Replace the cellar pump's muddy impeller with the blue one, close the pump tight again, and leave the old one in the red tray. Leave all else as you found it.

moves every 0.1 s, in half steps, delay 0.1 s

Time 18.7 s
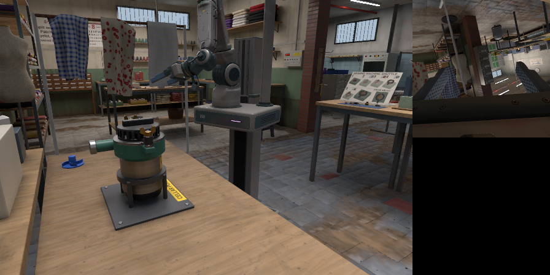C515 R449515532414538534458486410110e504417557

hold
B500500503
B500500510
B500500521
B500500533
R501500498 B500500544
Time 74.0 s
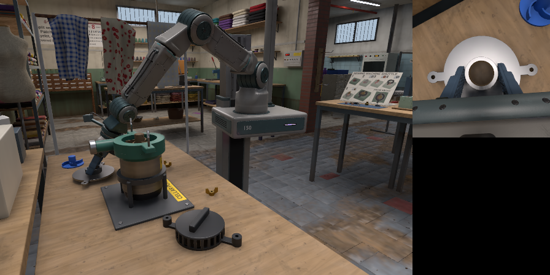C515 R403584449449586496492500600052e490468471

hold
hold
R500498500
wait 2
R502500501500500500522
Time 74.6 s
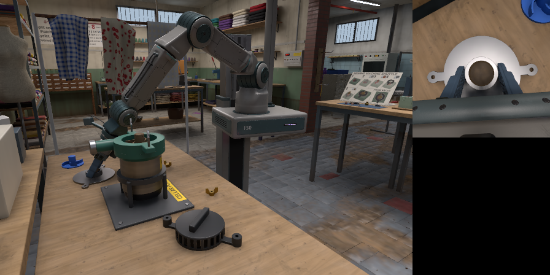C515 R403586449449586496493500600052e490470470

hold
hold
R500500500
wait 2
R500488500
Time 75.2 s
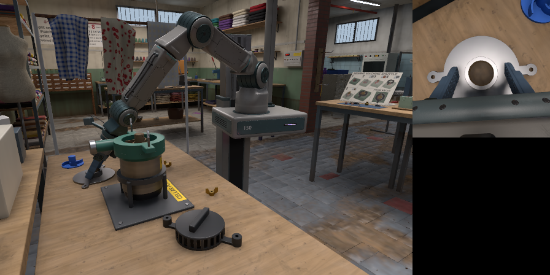C515 R403586449449586496493500600074e490470470

R504472498500498500500
R512446492500494500500
R523422485501488498500
R536400475501482496500
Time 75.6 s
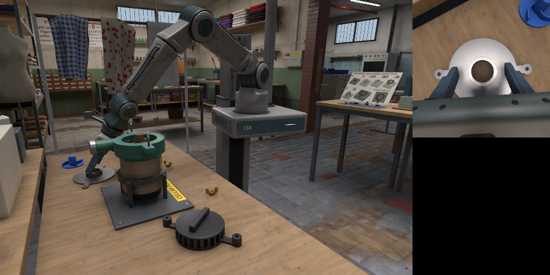C515 R405578448449586495490500599074e491466471

R546390468501478496470
R552386465501474496500
R556384463501472496500
R555384464500472497500
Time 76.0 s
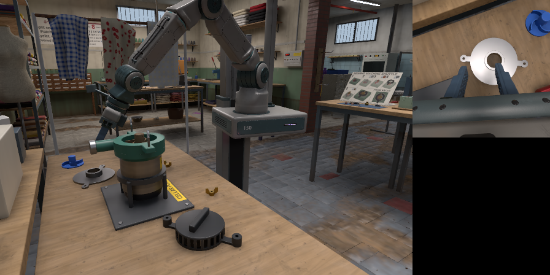C515 R414556441453587488474499596044e498449480

R557390461500472497500e537432559
R569408453501472498500e539444547
R578428445500472500500
R594454435500472500500
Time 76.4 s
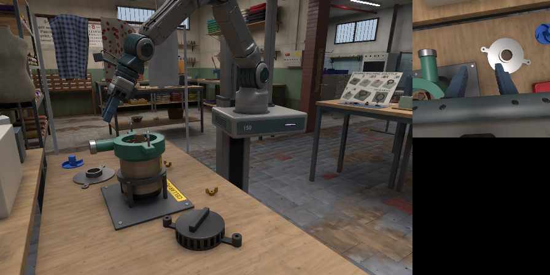C515 R427535433457588479455499589044e507434491

R605470428498474499500
R609482426498474499500
R598484433499476502500
R576488448499480502500
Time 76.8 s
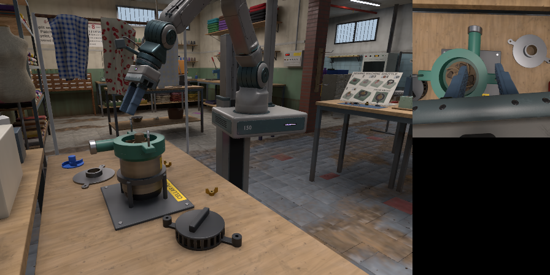C515 R448529419462587470439500579044e516429493

R552492465499486502500
R524496483
hold
R500500500
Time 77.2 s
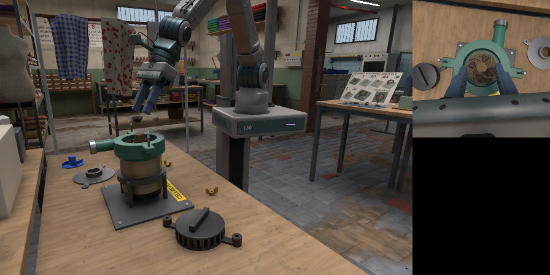C515 R457527413463587467433500574044e521427492

hold
hold
R498514499
R497532495
R495554493
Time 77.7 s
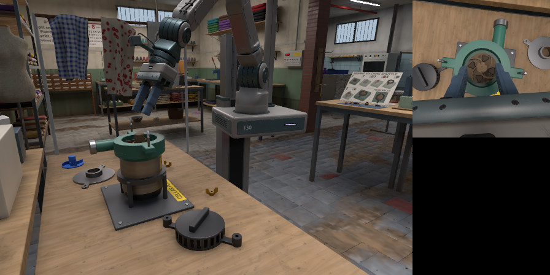C515 R457529413463587467433500574044e521427491

R493564492
R492560494
R491548492
R495532493
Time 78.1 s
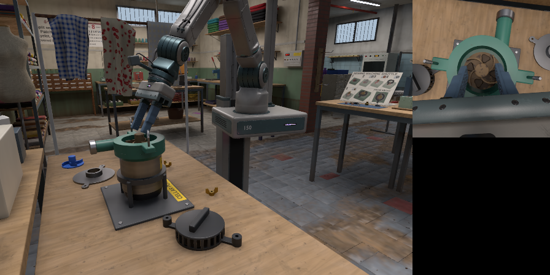C515 R456541411463587467433500574044e518432485

R495522496
R498510499
hold
hold
